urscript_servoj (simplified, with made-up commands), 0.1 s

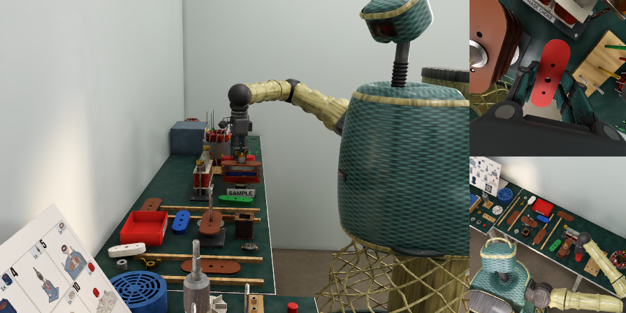R joints 126 78 64 136 102 92 50, 486 -347 120, 0 0 -100, 11 -99 0, 41. Torso joints 469. Base. Camera 676 1158 534, -11 -96 -27, -99 11 2
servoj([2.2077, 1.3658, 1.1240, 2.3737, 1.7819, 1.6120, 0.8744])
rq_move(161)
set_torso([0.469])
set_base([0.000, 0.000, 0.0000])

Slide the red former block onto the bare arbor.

servoj([2.2691, 1.3123, 1.1689, 2.3375, 1.8888, 1.6629, 0.7547])
rq_move(192)
set_base([0.000, 0.000, 0.0003])
